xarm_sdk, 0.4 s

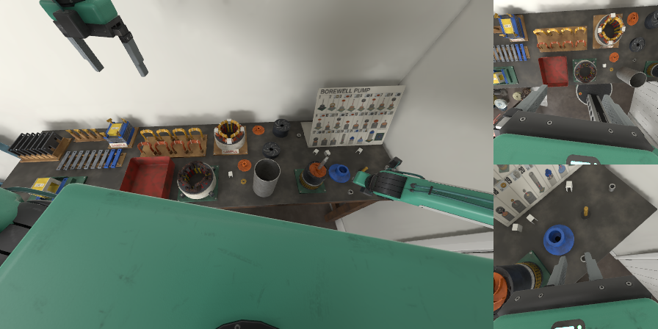R 484 -407 117, 48 -16 -86, -32 -95 0, 36. L 460 384 526, 0 0 -100, 0 -100 0, 110. Base. Camera 119 11 750, 50 9 -86, 18 -98 0
right.set_servo_cartesian([483.9, -406.5, 116.9, 179.9, -30.4, -18.7])
right.set_gripper_position(276)
left.set_servo_cartesian([459.5, 384.2, 526.4, 179.9, 0.0, 0.0])
left.set_gripper_position(850)
base.move(0.0, 0.0, 0.0)

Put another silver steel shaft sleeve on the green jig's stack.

right.set_servo_cartesian([481.5, -416.2, 60.0, 179.5, -30.8, -23.5])
left.set_servo_cartesian([460.0, 384.7, 525.5, 179.9, 0.0, 0.1])
base.move(0.0, -0.2, 0.0)
